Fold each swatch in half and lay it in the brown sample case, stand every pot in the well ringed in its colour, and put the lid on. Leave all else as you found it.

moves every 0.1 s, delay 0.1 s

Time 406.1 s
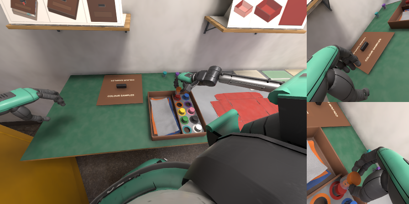C552 R544611358501599516442487581024t514527624i524566626m507566625r489543556l478542550e618540279 L414583302512597523456526414050t515486624i521421626m504421625r487421622l472418609e386562190 E470548

R508507481
R507511485
R505517489499499499500
R504522492e500506497 Le500500499
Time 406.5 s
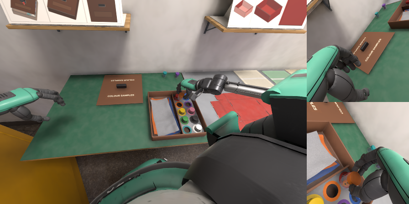C552 R547615350501599516442488580024t514527624i524566626m507566625r489543556l478542550e620540270 L414583302512597523456526414050t515486624i521421626m504421625r487421622l472418609e386562190 E470548

R503523495e499505502
R501518496e499502504
R500509498
hold
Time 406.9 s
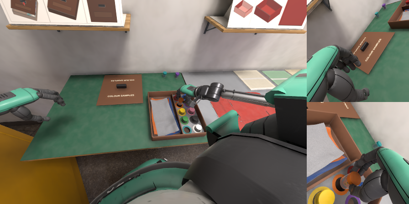C552 R548623348502599515442489580024t514527624i524566626m507566625r489543556l478542550e620542271 L414583302512597523456526414050t515486624i521421626m504421625r487421622l472418609e386562190 E470548

R500499500
hold
R500500499499500502500
R501502499497500504500
R501503499496500504500
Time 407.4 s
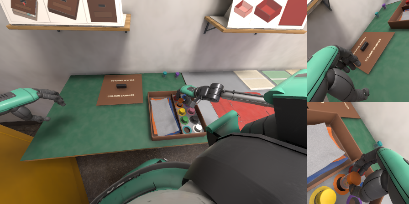C552 R548623348499599514442488581024t514527624i524566626m507566625r489543556l478542550e620541271 L414583302512597523456526414050t515486624i521421626m504421625r487421622l472418609e386562190 E470548

R500503500497500503500
R500503500
R500503500t503512498r500501500
R500505500
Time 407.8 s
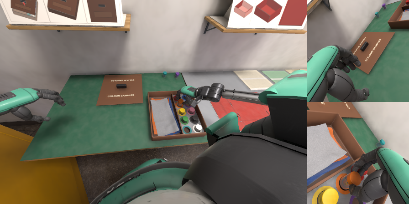C552 R548625347497599511442489581025t515527624i524566626m507566625r489543556l478542550e620540272 L414583302512597523456526414050t515486624i521421626m504421625r487421622l472418609e386562190 E470548

R500507500
R500508500e499500506
R500508500e498499507
R500507500e499499505
